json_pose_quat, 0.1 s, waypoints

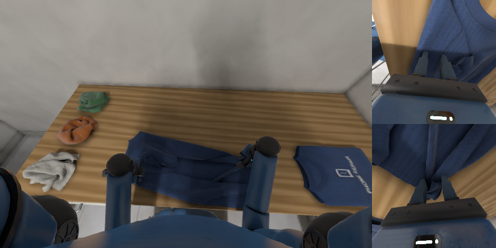R 396 -270 830, 16 1 -99, 68 73 12, 39. L 303 230 832, 16 1 -99, 99 0 16, 32. Base. Head 3 54. Camera 101 4 1531, 58 3 -81, 5 -100 0
{"right": {"position": [0.396, -0.270, 0.830], "rotation": [0.073, 0.369, 0.926, 0.035], "gripper": 0.039}, "left": {"position": [0.303, 0.230, 0.832], "rotation": [0.054, 0.705, 0.705, 0.058], "gripper": 0.032}, "base": [0.000, 0.000, 0.000], "head": [0.051, 0.950]}

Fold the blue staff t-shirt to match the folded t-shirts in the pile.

{"right": {"position": [0.387, -0.294, 0.836], "rotation": [0.098, 0.368, 0.924, 0.040], "gripper": 0.043}, "left": {"position": [0.299, 0.231, 0.837], "rotation": [0.052, 0.705, 0.705, 0.055]}, "head": [0.050, 0.950]}
